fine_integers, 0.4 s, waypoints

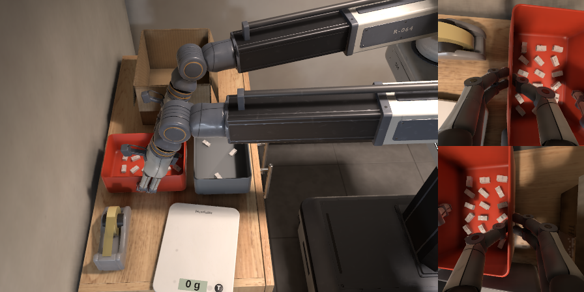R 787 -31 49, 38 15 -91, 5 -99 -14, 0, tips 0 -6 145, 12 8 146, -12 8 146. L 816 103 51, 39 -6 -92, -2 -100 6, 0, tips 0 5 145, 12 -9 146, -12 -9 146. Camera 654 653 849, -2 -63 -77, -100 3 0
78713,-3104,4914,-29363,-383,-5914,0,0,-589,14457,1151,836,14603,-1151,824,14594,81612,10329,5108,30169,-142,6153,0,0,486,14476,1151,-881,14598,-1151,-903,14598

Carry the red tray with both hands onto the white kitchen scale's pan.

77606,-1781,14913,-29353,-387,-5902,0,0,1919,12820,1152,-1194,13564,-1152,-1198,13563,80463,11538,15033,30150,-141,6158,59,0,-2055,12828,1151,1215,13456,-1151,1195,13462
